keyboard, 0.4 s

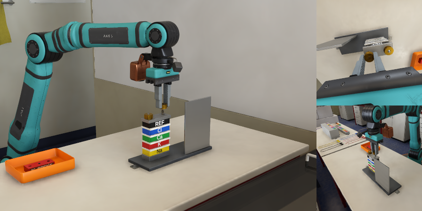R 15 330 1295, 0 100 0, -71 0 -71, 25. Camera 521, 0 25 97, 100 0 0

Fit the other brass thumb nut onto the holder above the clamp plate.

> f4 w1 x25
